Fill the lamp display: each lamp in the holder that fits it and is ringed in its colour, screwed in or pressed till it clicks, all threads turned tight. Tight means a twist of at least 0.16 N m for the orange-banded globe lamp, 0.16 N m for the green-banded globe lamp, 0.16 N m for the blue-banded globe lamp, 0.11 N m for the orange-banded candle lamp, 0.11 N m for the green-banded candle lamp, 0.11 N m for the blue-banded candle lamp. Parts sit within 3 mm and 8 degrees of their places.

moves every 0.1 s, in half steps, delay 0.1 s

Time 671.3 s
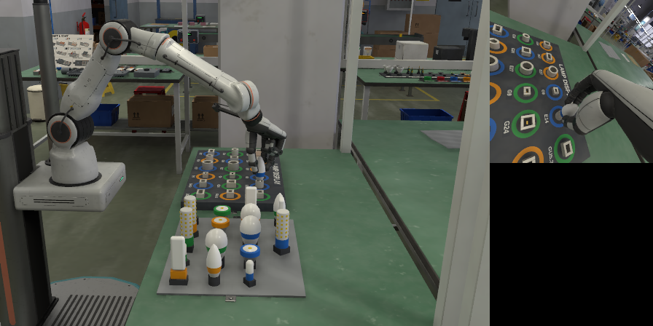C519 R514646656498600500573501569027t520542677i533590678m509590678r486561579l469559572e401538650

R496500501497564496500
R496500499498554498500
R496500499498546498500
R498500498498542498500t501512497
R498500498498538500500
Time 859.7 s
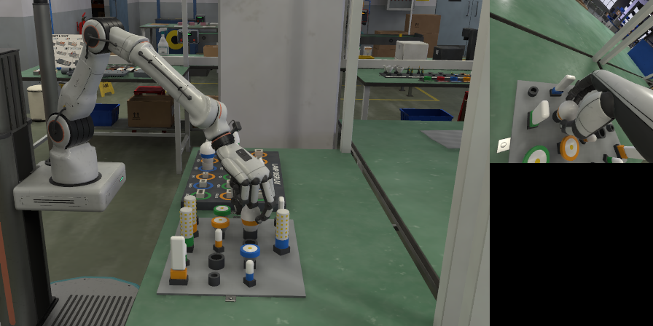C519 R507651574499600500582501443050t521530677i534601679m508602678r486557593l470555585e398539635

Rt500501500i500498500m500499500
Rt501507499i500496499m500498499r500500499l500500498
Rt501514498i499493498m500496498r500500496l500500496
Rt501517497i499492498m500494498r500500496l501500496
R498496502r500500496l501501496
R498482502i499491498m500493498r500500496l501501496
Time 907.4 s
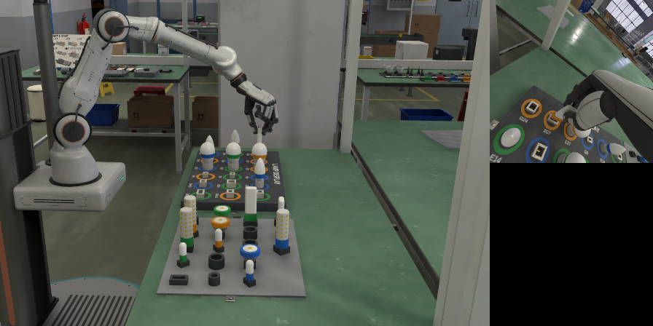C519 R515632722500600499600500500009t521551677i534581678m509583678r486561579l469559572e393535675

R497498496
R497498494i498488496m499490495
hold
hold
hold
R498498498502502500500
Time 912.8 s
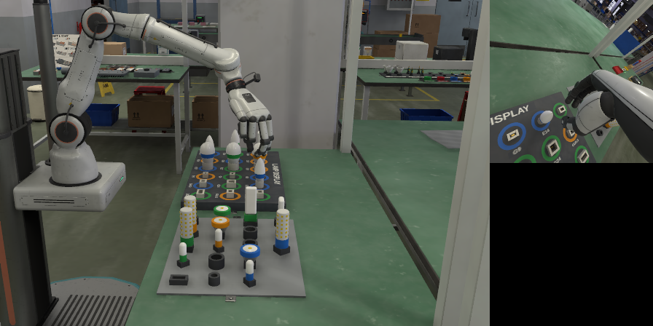C519 R511628644500600500556500417033t521539677i533593678m509594678r486557594l469555584e388532661

R492502392498536500500
R492500390498538500500
R492502392498538500500
R492502390496536501500
R492506392498536500500
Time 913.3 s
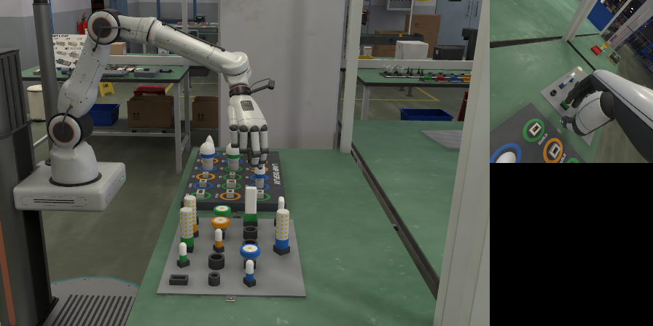C519 R509628616500600500525500403033t521539677i533593678m509594678r486557594l469555584e395534656

R493512400498534500500
R495518416498528500500
R497522444498518500500
R496524468498510500500
R497516490
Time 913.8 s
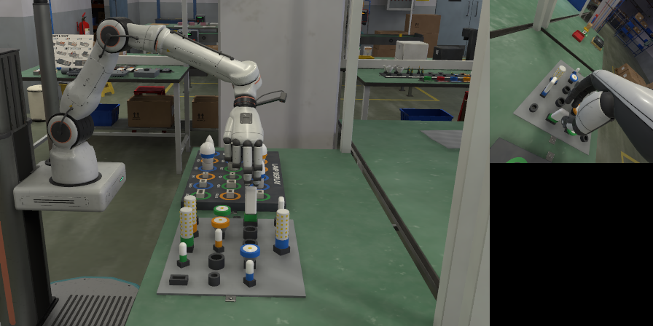C519 R508633594500600501501501400033t521539677i533594678m509594678r486557594l469555584e404540649

R498504498498502500500
hold
hold
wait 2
R498500502
R499500504
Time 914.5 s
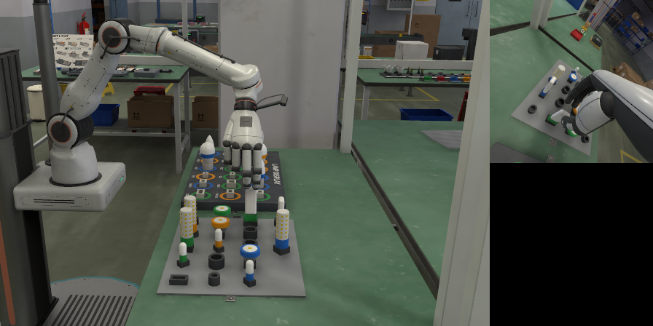C519 R508634593499600500500500400033t521539677i533594678m509594678r486557594l469555584e406541648

hold
hold
hold
R498516500t500505500i500494500m500496500
R498534500
R498542500t500505500i500494500m500496500
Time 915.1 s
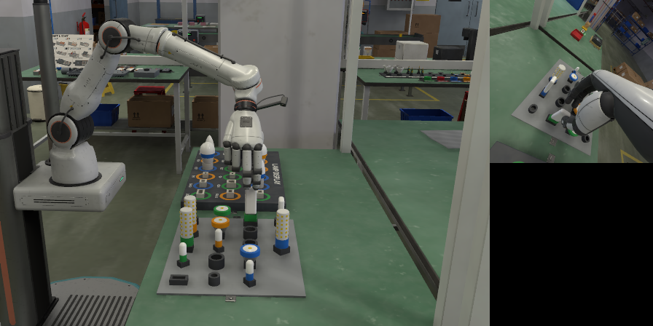C519 R508636594499600500500500400031t521540677i533592678m509593678r486557594l469555584e406541648

R498532500t500504500i500494500m500496500
R496518501t500504500i500494500m500496500
R498506500t500504500i500494500m500496500
Rt500504500i500494499m500496500
Rt499500500i500499499m500496500
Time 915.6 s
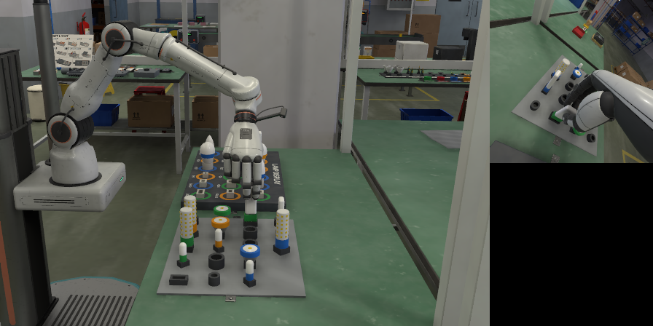C519 R508643594499600500500500400015t522548677i534582679m509586678r486557594l469555584e408542648

Rm500496500
Rm500496501
Rt501505499i500499500m500500499
Rt501511497i499496499m500499498r500501497l501501498
R498496500t502516496i499493498m500496497r500500496l501501496
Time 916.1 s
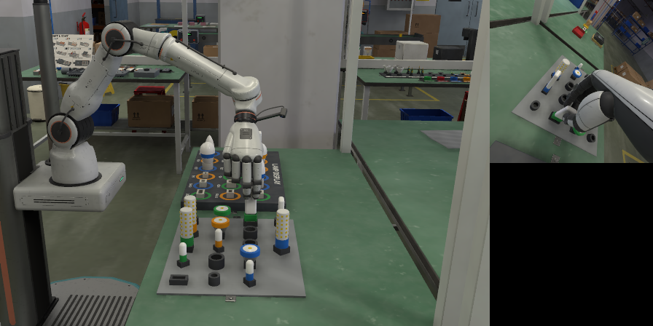C519 R508643594499600500500500400013t521547677i534581678m509582678r486557594l469555584e408542648

R498480500t502520493i498489496m500491496r500500496
R494464503500496500500t502521493m499489495r500500496l501501496
R484454514500484500500i497488496r499500496l501501497
R473452526500472500500r499500496l501501497
R466460533500466500500r500501496l500501497
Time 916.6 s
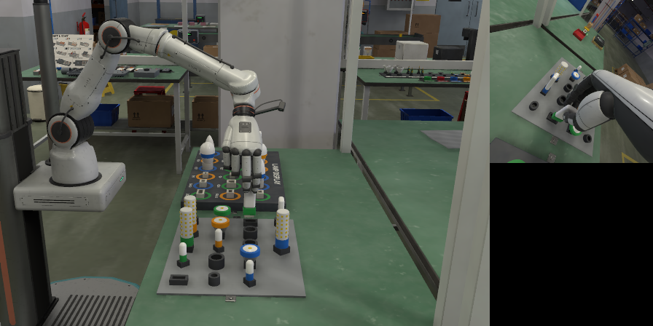C519 R506637595499600500505500400009t521551676i534581678m508582677r486557587l470557579e404539649

R464470533500462500500m500490496r500501496l500501497
R464478533500462500500
R464480533500462500500r499501497l500501497
R464482535502462500500
R464482535502464500500
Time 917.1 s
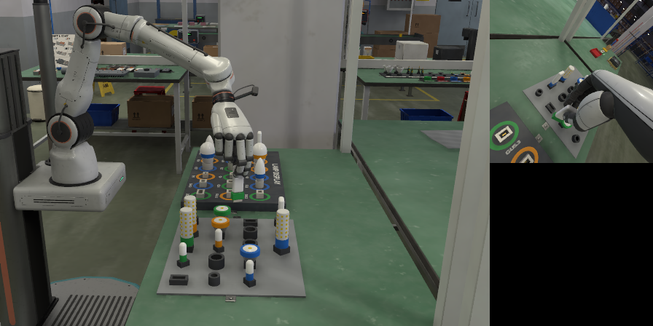C519 R497630604499600498539499408009t521551676i533581678m509582677r486558582l469559574e384530653

R464484533502464500500r500502499
R464486533502462500500
R464486533502462500500
R464486533502462500500r500502499
R464488533502462500500
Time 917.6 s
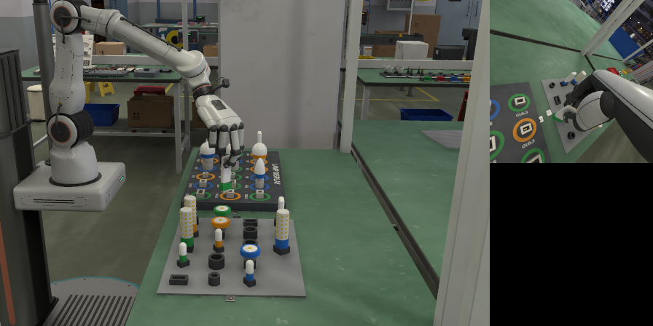C519 R488626613499600499569499427009t521551676i533581678m509582677r486560580l469559573e367527657

R464488533502462500500
R464488533502464500500
R466490533502464500500
R466494533502462502500
R466498533502462502500
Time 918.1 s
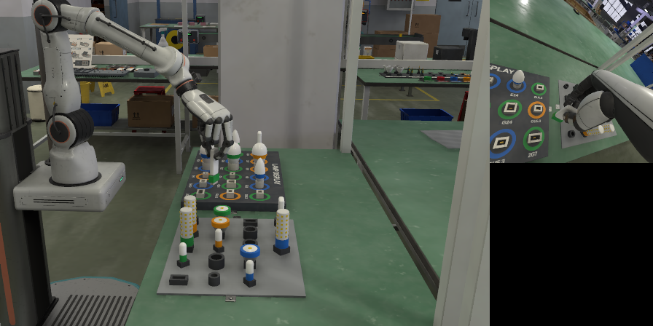C519 R479623622500600498590499456009t521551676i533581678m509582677r486561579l469559572e352527660

R466502533502462502500
R464508535502462502500
R468520530504466501500
R471532528504468499500
R482536518504480499500
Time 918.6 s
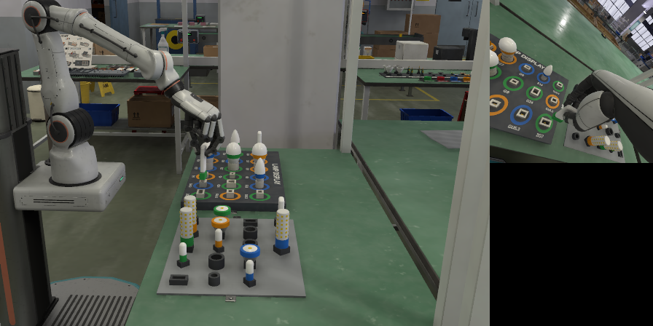C519 R469625631500600498599500490009t521551676i533581678m509582677r486561579l469559572e344528664

R491536509502490502500
R498522502
hold
hold
R498500500
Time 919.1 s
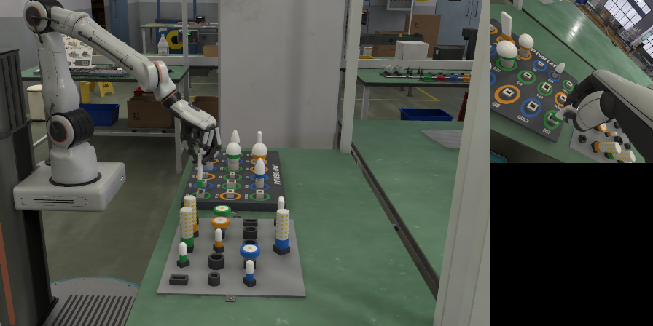C519 R467632634499600499600501500009t521551676i533581678m509582677r486561579l469559572e345528664

R500504498504504497500
R500508498505510495500
R500510498
R500510500
R500512500
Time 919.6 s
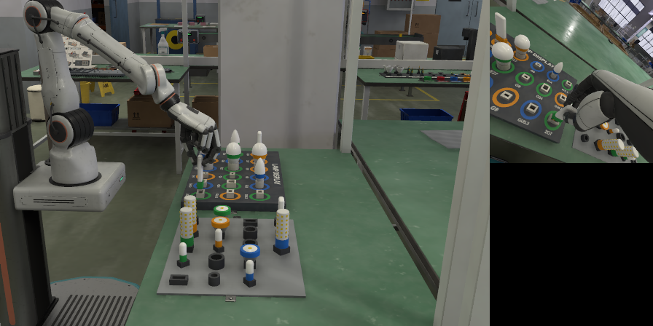C519 R467634634501600502600499495009t521551676i533581678m509582677r486561579l469559572e345528664

R500512500
R498510500
R498510500
R500506498
hold
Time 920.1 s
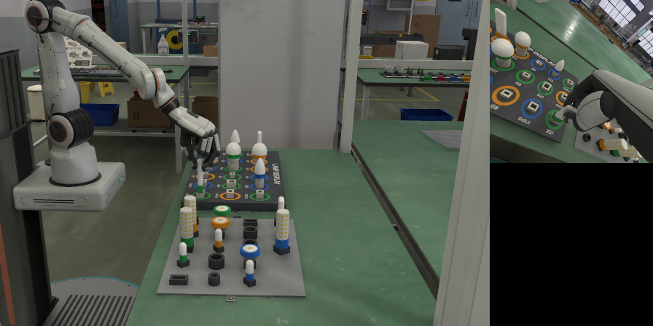C519 R467637634501600502600499495009t521551676i533581678m509582677r486561579l469559572e346527663

hold
R500510500
R500518500t503528489i497483493m499486493
R498526500t504530488i497482493m499485493
R496532501t504531488
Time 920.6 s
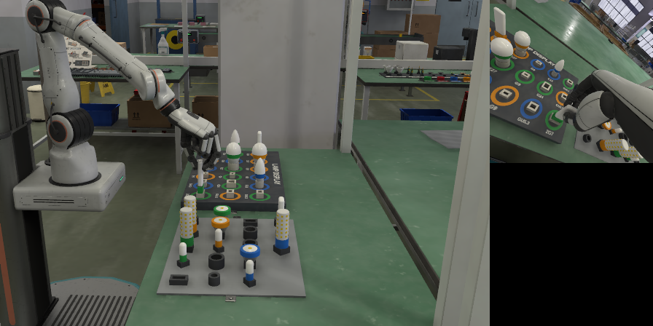C519 R468638634502600502600498495009t521551676i533580678m509582677r486561579l469559572e347527663

R496532501t504533487i497484494
R496532501
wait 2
R496512501
R496496501
R498494500
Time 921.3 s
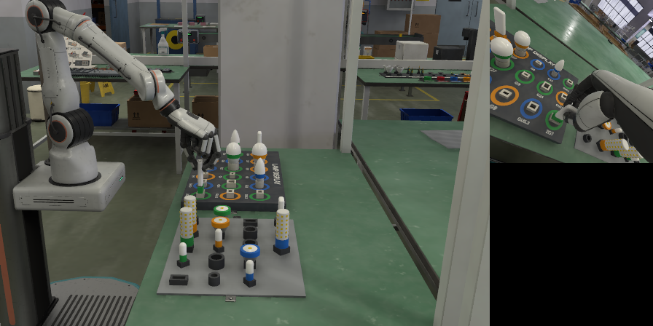C519 R467638634502600502600498496009t521551676i533580678m509582677r486561579l469559572e347528663

hold
hold
R500498498t503525491i498487495m499489495
R500500498t501509498i499496499m500496499
Rt500499500i500501500m500501500
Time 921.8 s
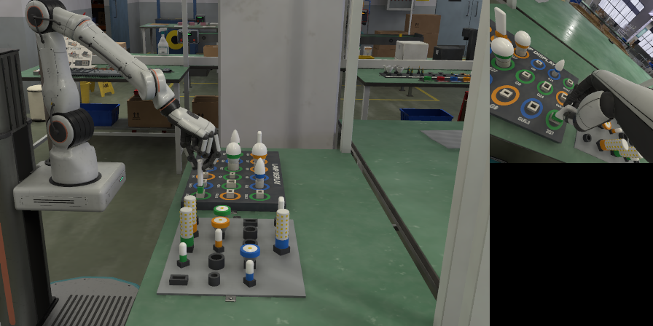C519 R467638634502600502600499496010t521550676i534581678m509582677r486561579l469559572e347527663

Ri500502500
Rt500499500i500502500m500502500
Rt500499500i500502500m500502500
Rt500495500i500506500m500506500r500499502l500499502
Rt500494500r500500505l500499504
R500500500t500496500i500504500m500503500r500497508l500498504
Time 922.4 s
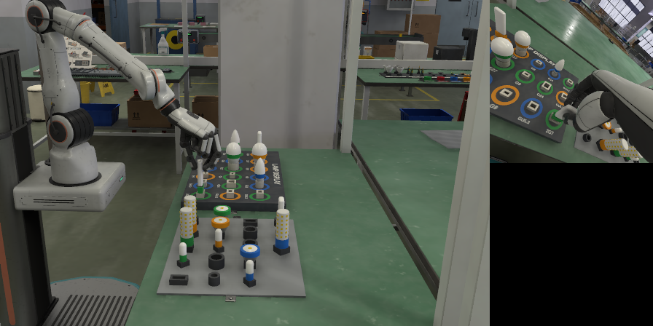C519 R467638634501600502600499496017t521547677i534585678m509586677r486561580l469559573e347527663

Rt500499500r500499504l501498507
R500500500r500496506l501498506
Rr500497505l500501504
Rl501500502
Rr500500503l501500502
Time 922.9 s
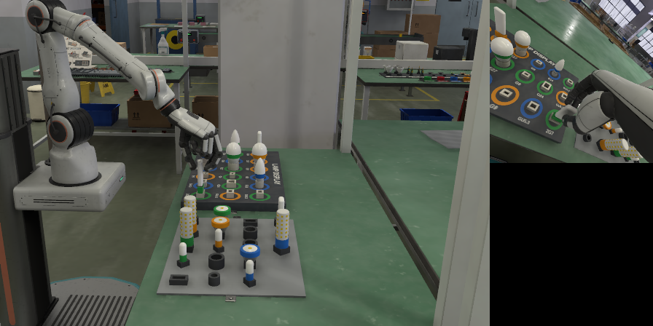C519 R467638634501600502600499496025t521543677i534589678m509589677r486556591l469557582e347527663

R500488500498500500500t500496500i500504500m500504500r500501502
R502466500496500503500l500499502
R514448486497500504500
R536442465
R553454447i500501500
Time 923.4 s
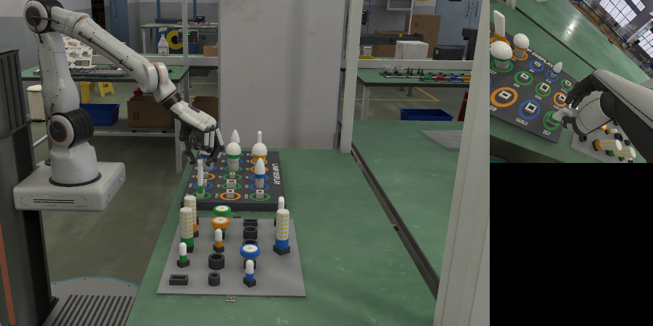C519 R469631633500600500600500495032t521539677i534593678m509593678r486557593l470555585e346528664

R566470433
R571488428
R575500426500498498500
R575506426
R573508426
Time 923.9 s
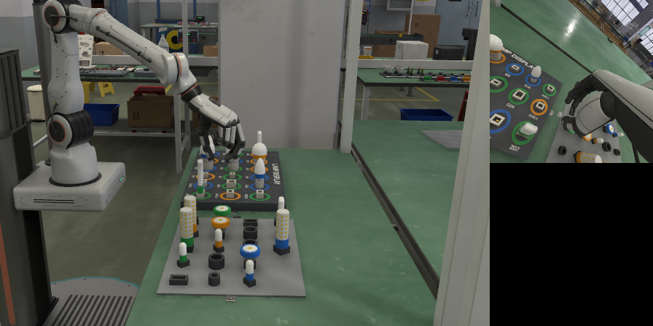C519 R486625616498600500600502496033t521539677i534594678m509593678r486557593l469555585e365527655

R573506426
R573506426
R573506428
R573506428497500496500
R573508428497498496500
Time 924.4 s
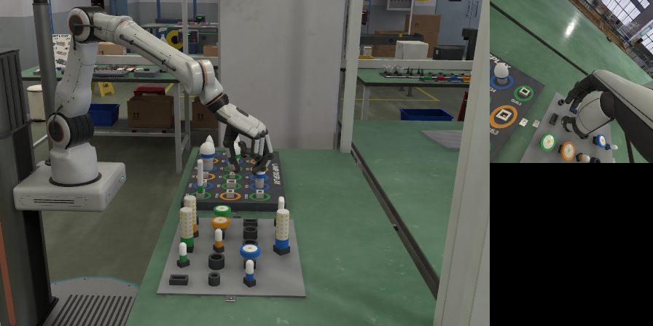C519 R506627596498600501600502497033t521539677i534594678m509593678r486557593l469555585e387533642

R571510428
R568514433
R559518442
R545522456
R527524474
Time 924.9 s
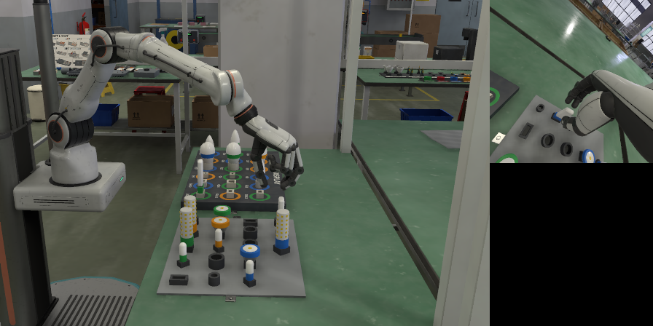C519 R524631577498600500600502498033t521539677i534594678m509593678r486557593l469555585e406547628

R511518489
R502508498
hold
hold
hold
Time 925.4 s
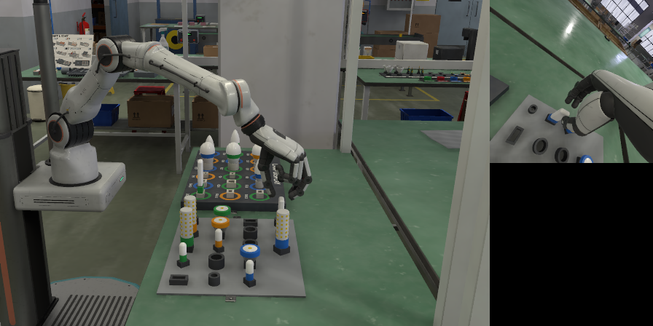C519 R528635573500600500600500498033t521539677i534594678m509593678r486557593l469555585e410551625

hold
R498496502
R499496504
hold
hold
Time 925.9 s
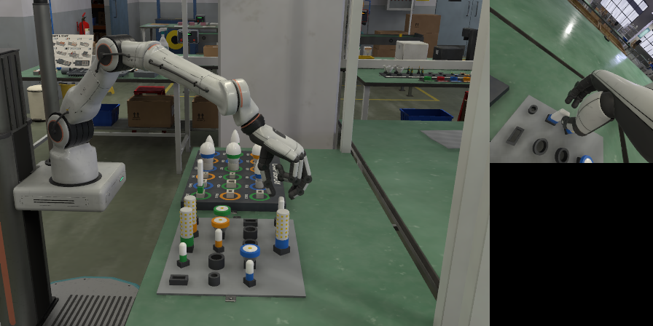C519 R528635574500600500600500498033t521539677i534594678m509593678r486557593l469555585e410551625

hold
R498516500t500505500i500494500m500496500
R498534500
R498540500t500505500i500494500m500496500
R498532502t500504500i500494500m500496500
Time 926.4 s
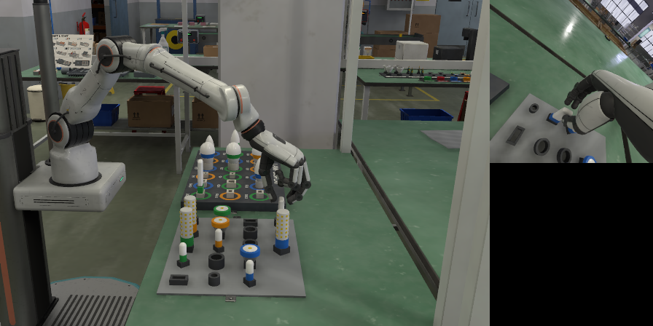C519 R528640574499600500600501498024t521544677i534588678m509590678r486557593l469555585e410551625

R496518501t500504500i500494500m500496500
R498506502t500504500i500494500m500496500
Rt500504500i500494499m500496500
R498498502t500504500i500493499m500496500
Rt500499500i500499500m500496500
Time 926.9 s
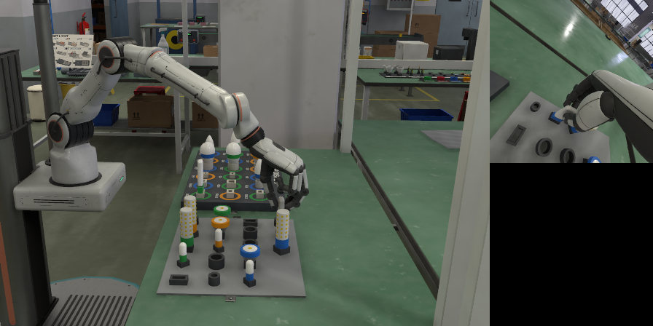C519 R528644574500600500600500498012t521548677i534580678m509583678r486557593l469555585e411552624

Rt501504499i499498499m500499500
Rt501510497i499496498m500499499r500501498l501500498
Rt502515496i498494498m500497498r500500496l501501496
R498496500t502518495i498491497m500494497r500500496
R498482500t502522493i498488496m499491496r500500496l501501496
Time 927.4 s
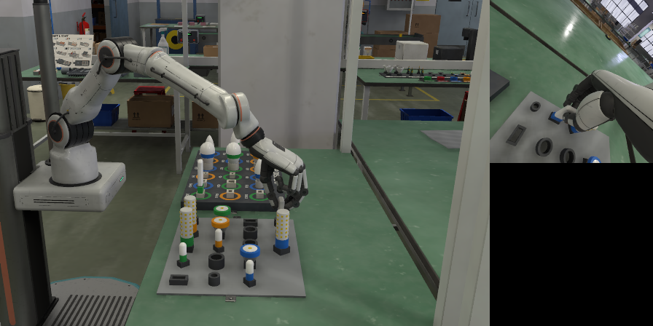C519 R528644574500600500600500498011t521550677i534580678m509583678r486557590l470556582e411552624

R497464504m499490496r500500496l501501496
R492440519t502522492i497487495r499500496
R485426540500498500500r499501496l500501497
R476432566r500501496l500501497
R469448585r500501496l500501497
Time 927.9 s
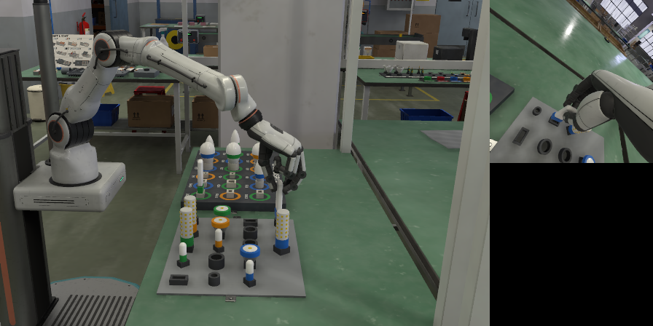C519 R526631579500600500600500498009t521550676i534580678m509582678r486558584l470558576e407548628

R464464597r500501497l500501497
R463472600
R463480600r499502499l500501498
R465482599
R463484600
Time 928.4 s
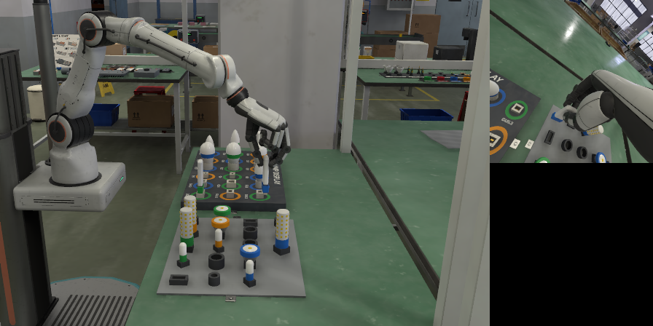C519 R517623605501600499600499498009t521550676i534580678m509582678r486559580l469559573e393535642

R463484600r500502499
R463482602
R463482602
R463482600
R463484600
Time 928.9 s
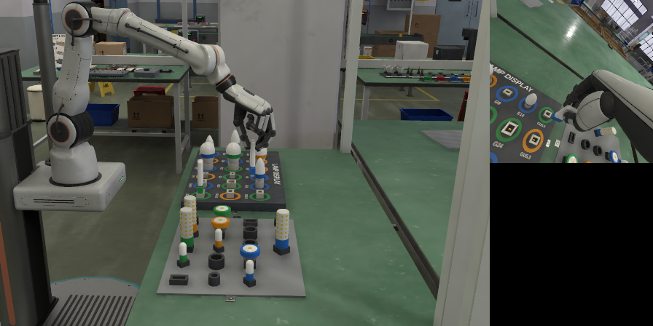C519 R508619632500600499600499498009t521550676i534580678m509582678r486561579l469560572e378529653

R463482600
R463482600
R463482600502498502500
R465484599
R464484598
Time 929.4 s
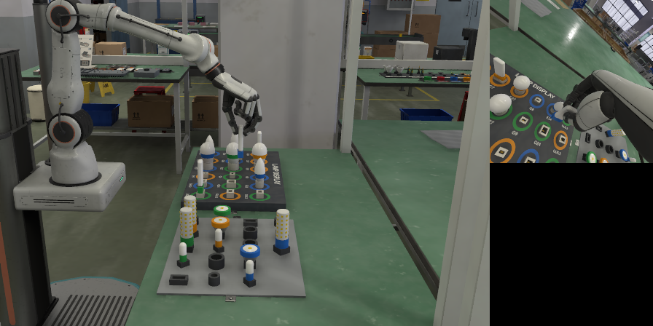C519 R498614660501600499600499499009t521550676i534580678m509582678r486561579l469560572e364527658

R464484598
R465482599
R463484600t503522493m499489495
R464484598
R465484599
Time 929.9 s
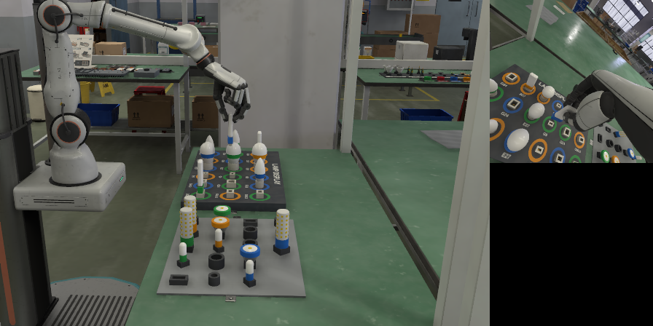C519 R488610686501600499600499498009t521550676i534580678m508582678r486561579l469560572e356526658

R465484599
R463484600502498502500
R463484598
R465484599
R465486599
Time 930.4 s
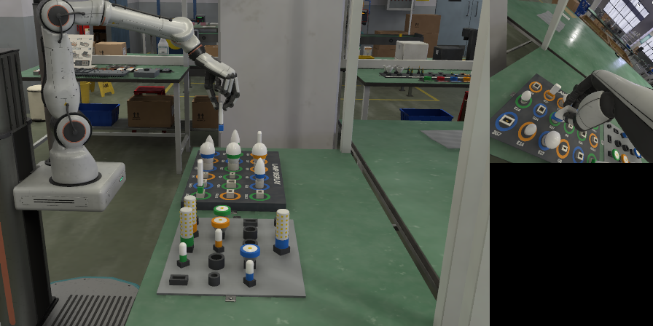C519 R478605716501600499600499499009t521550676i534580678m508582678r486561579l469560572e357526657

R464494598
R466512595
R469534589
R473562570500498502500
R482582547
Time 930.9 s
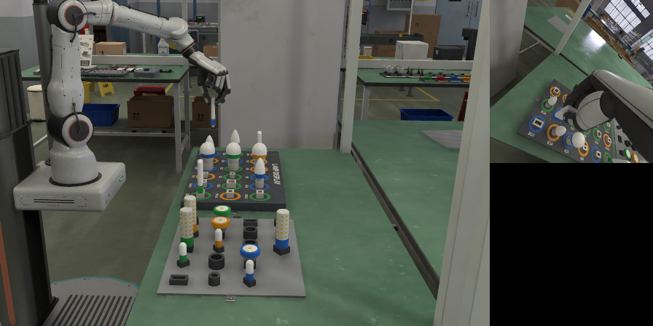C519 R470610740501600498600499499009t521550676i534580678m508582678r486561579l469560572e363527662

R489590524
R497584504
R499562496
R499542496
R500520498
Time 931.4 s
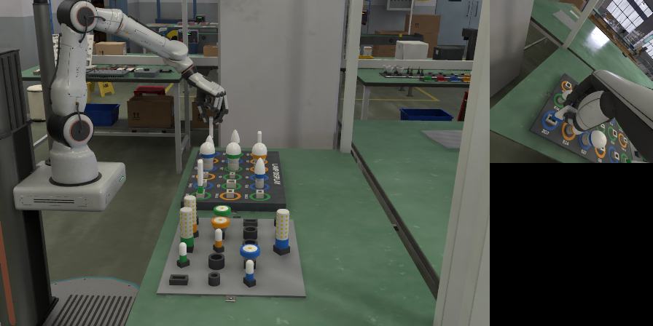C519 R468631744500600498600500500009t521550676i534580678m508582678r486561579l469560572e369528670

hold
R499498496
hold
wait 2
R499498496
hold
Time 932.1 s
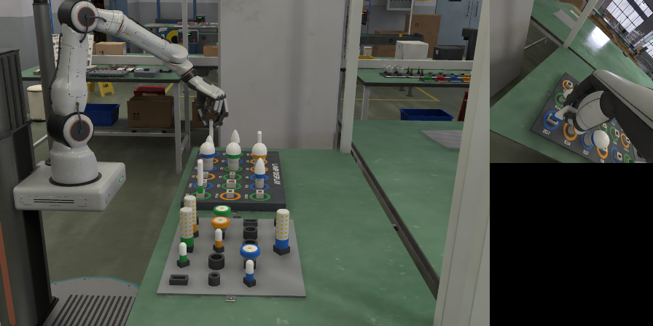C519 R468632744500600499600500500009t521550676i534580678m508582678r486561579l469560572e369528670

R499498496
hold
hold
hold
R500500498502506500500
R498504498502514498500
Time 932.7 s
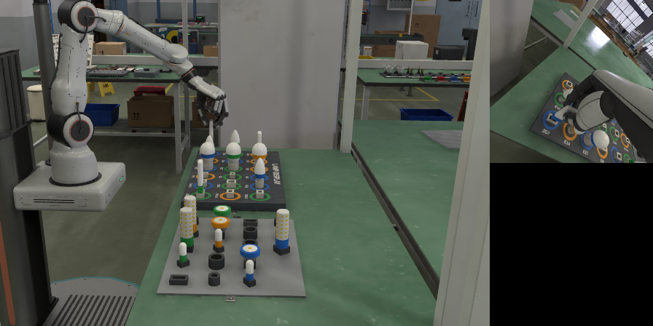C519 R468632744500600499600500499009t521550676i534580678m508582678r486561579l469560572e369528669

R498508498500516498500
R498510500
R500512498500502500500
R500512498
R500510498
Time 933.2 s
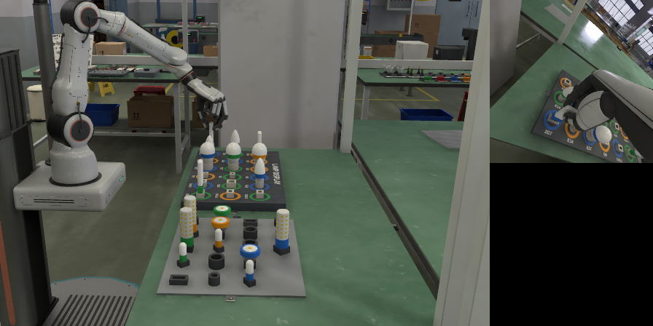C519 R468635744501600499600499491009t521550676i534580678m508582678r486561579l469560572e370528672

R498508498
R497506496
hold
R500500498
hold
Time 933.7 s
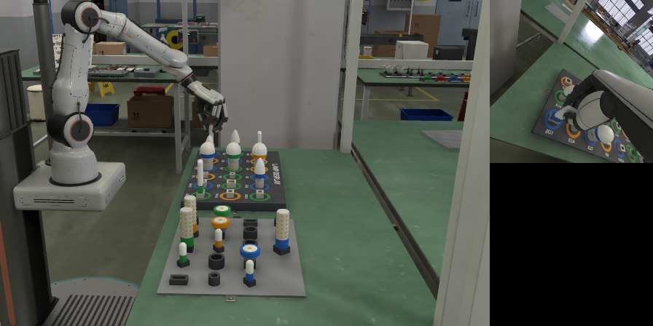C519 R468637744501600499600499491009t521550676i534579678m508582678r486561579l469560572e371528672

hold
R500508498t503531488i497483494m500486493
R500518498t503533487i497482493m500485492
R497526496i496482493
R497532496t504534486m499486493
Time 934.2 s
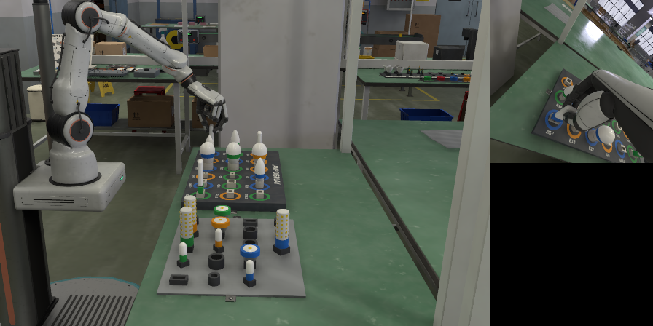C519 R468637744501600500600499491008t521550676i535579678m509581677r486561579l469560572e371528673

R497532496
hold
hold
R497512496
R497496496
R499492496
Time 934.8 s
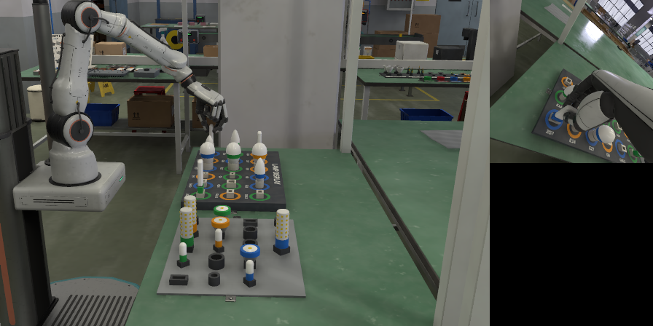C519 R468637744501600500600499491009t521550676i534579678m510581677r486561579l469560572e371528672

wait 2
R500496498t503526491i497487495m499489495
R500498498t501509498i499495499m499496499
Rt500499500i500501500m500501500
Rt500499500i500501500m500501500
Rt500499499i500502499m500502499
Rt500499500i500502500m500502500
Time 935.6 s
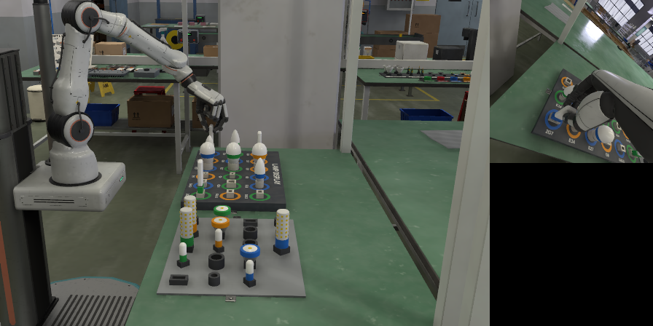C519 R468637744501600499600499491013t521548677i534581679m510583677r486561579l469560572e371528672

Rt500496500i500507500m500506500r500499502l500499502
Rt500498500i500505500m500502501r500500504
R499482494t500494500i500508500m500506501r500499506l501497507
R501460490500502502500t501490500i500511500m500510500r500498505l501498504
R505448463500506502500t501486500i500515500m500515500r500495506l502497505
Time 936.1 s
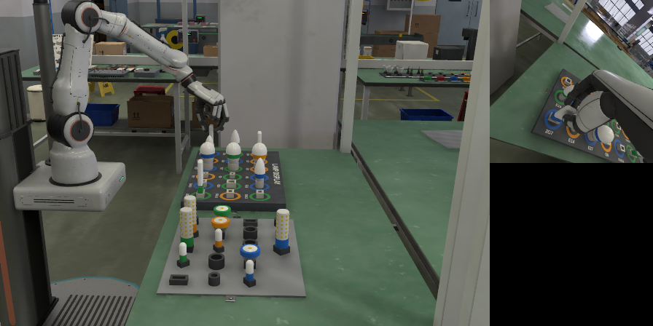C519 R468636744501600499600499491023t521544676i534588678m509588678r486560584l469558575e371528672

R513454428500510500500t500485500i500515500m500516500r500497505l501498504
R517472401500512500500m499510500r500498504
R518488393500514500500t500495500r500500503l500500503
R518502393498514500500r500500503
R518508393498516500500r500501502l501501502
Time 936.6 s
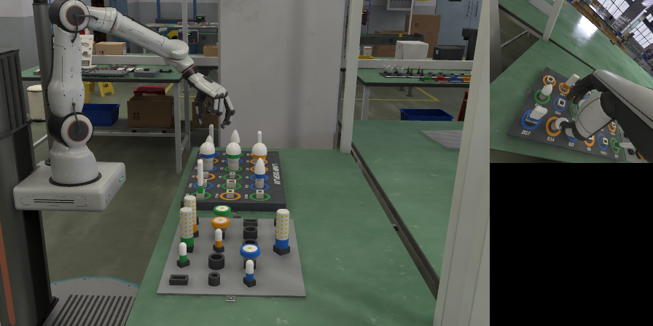C519 R472627724500600500598500482060t521526677i534607678m509607678r486556591l470555582e363527662

R520512388498516500500
R520510388498516500500r500501501
R520510390498514498500l500500501
R520510390498514498500
R520510388498516498500
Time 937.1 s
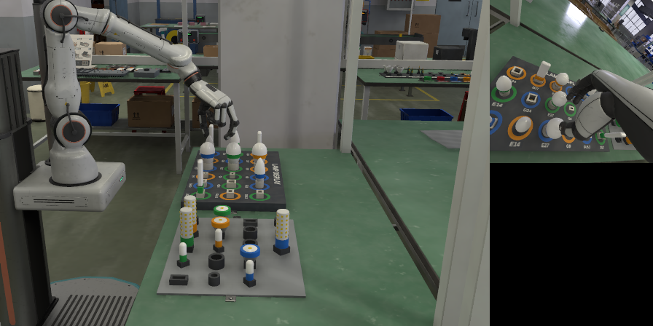C519 R477629695500600500595501469061t521525677i534607678m509608678r486557594l470555584e358526658

R520510390498516498500
R520510390498516498500
R518510393496516501500
R518512393496516501500
R520510390498514498500
